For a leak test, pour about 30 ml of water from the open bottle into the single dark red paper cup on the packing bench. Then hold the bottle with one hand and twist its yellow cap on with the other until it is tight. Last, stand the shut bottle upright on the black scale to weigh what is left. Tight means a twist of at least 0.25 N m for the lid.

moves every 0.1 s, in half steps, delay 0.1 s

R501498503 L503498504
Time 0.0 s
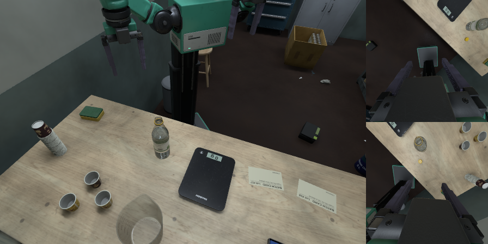C548 R455582384500600500408500460080e427537452 L547566416500600500408500460080e584525478

R503500504
R509506500498496499500 L501500503
R518514495498490499500e493520483
R528524489496484498500e485536471
R537534483494480495500e483548467 L501498503
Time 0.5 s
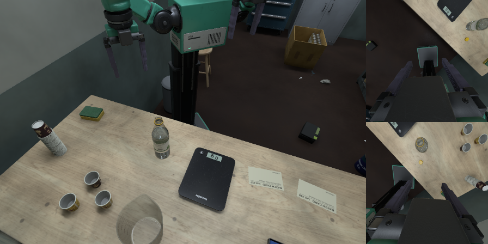C548 R457584384500600499410500457080e426538451 L547566416500600500408500460080e584525478

R545538480489478490500e481558466
R550536480486476488500e478574467
R550530480481478484500e477590471
R544524479477484480500e479598479
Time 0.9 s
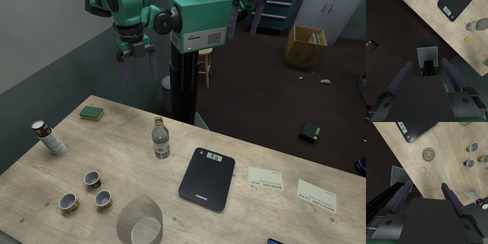C548 R466592379507600493418501442080e422551443 L547566416500600500408500460080e584525478

R533516478474492476500e481602493
R520508478472498475500e487602503 Le499502497
R503502479471506477500e492598512
R482498482474514481500e497590521
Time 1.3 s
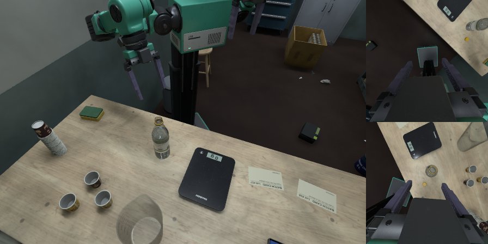C548 R473596373524594475424503436080e418573441 L547566416500600500408500460080e584525478

R471494486476516481500e497576530
R464494491478518485500e500564531
R462496497483518489500e501548530
R470496498487514494500e503534521
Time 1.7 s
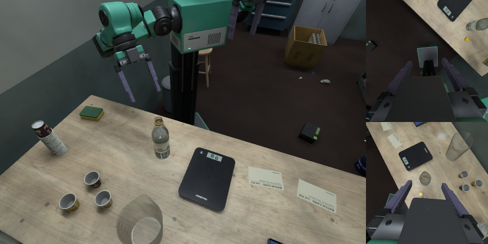C548 R467595370533583455417503445080e418591447 L547566416500600500408500460080e584525478

R479498501495510497500
R492498503498506499500
hold
hold
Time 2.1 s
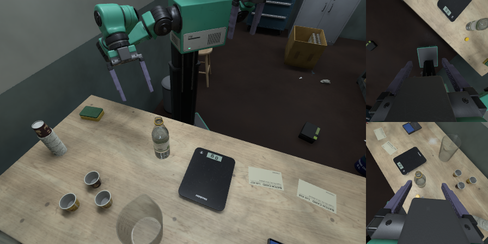C548 R462595369531579448413503451080e418597450 L547566416500600500408500460080e584525478

hold
hold
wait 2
R502496505
hold
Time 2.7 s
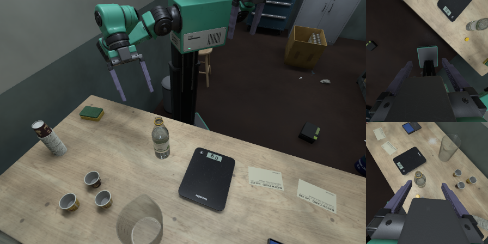C548 R462595369531580448413503452080e418597450 L547566416500600500408500460080e584525478

hold
R505510504495498497500
R506528505489498495500
R510548507484498492500
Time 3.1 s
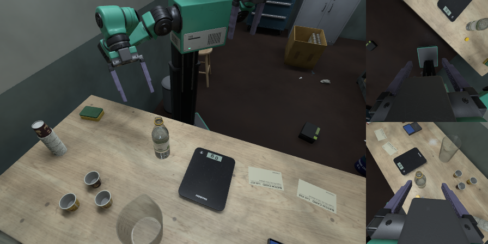C548 R463597370533578446413503451080e418598451 L547566416500600500408500460080e584525478

R513564509479496488500
R517576511474496485500
R516584512471496486500
R516586512471496486500e560556610
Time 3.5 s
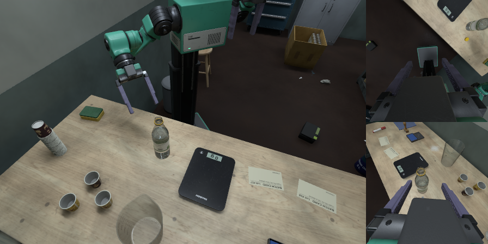C548 R465612371541564435415502448080e425615466 L547566416500600500408500460080e584525478

R516584512472496484500
R514578512474496485500
R511566510477498489500
R509548509482498491500
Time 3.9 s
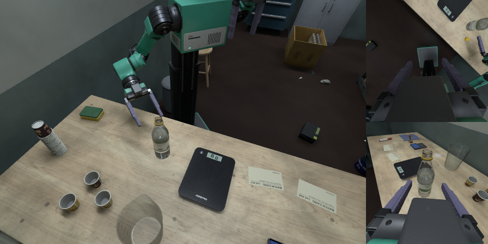C548 R469630373549545425416501445080e439624487 L547566417500600500408500460080e584525478

R507532508487498494500
R503514504
R501502503
hold
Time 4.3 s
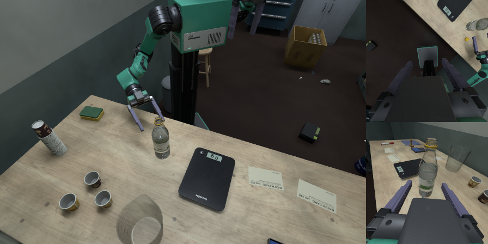C548 R469636374551537423417499445080e444625494 L547566416500600500408500460080e584525478

hold
R508506493
R516514481
R525524468
R529530459
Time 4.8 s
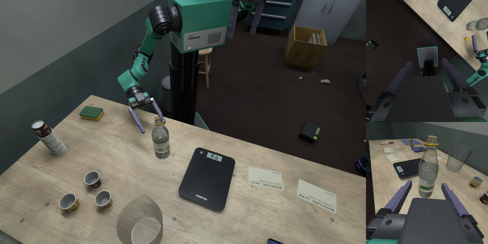C548 R471638371552537423417500444080e444627491 L547566417500600500408500460080e584525478

R529530459501500498500
R527526462
R524518469
R521514475
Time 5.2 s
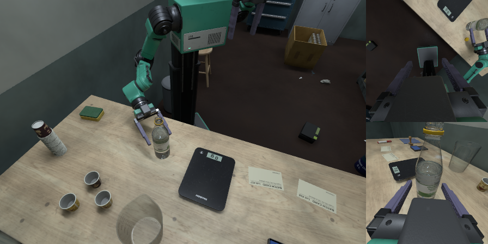C548 R477645362552537423417501444080e446630482 L547566416500600500408500460080e584525478

R518510478
R515506483
R509502491
hold
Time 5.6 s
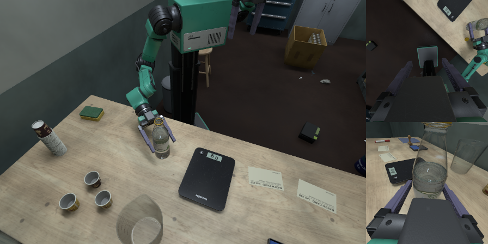C548 R481648356552537423417501444080e448632477 L547566416500600500408500460080e584525478

R501496503
R500496504500500500495
hold
hold
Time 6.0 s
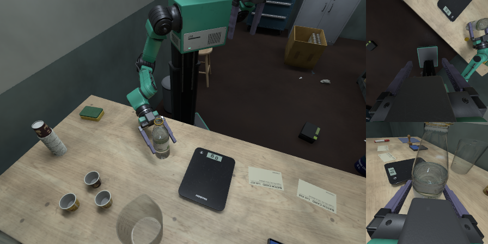C548 R481648356552537423417501444080e449632476 L547566416500600500408500460080e584525478

R502498501
R502498501499500502495
hold
R501496503500500500495
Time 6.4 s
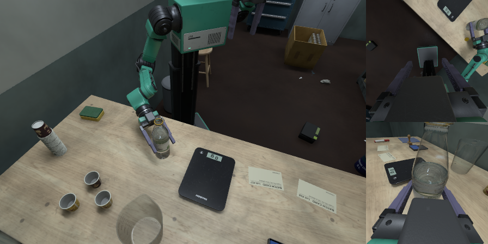C548 R481648356552537423417500444070e449632476 L547566416500600500408500460080e584525478

hold
R501498503500500500495
hold
R501498503500500500495
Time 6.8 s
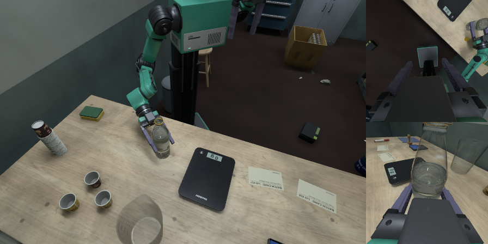C548 R481648356552538423417500444062e449632476 L547566416500600500408500460080e584525478

hold
hold
R501484503500500500495
R501468503
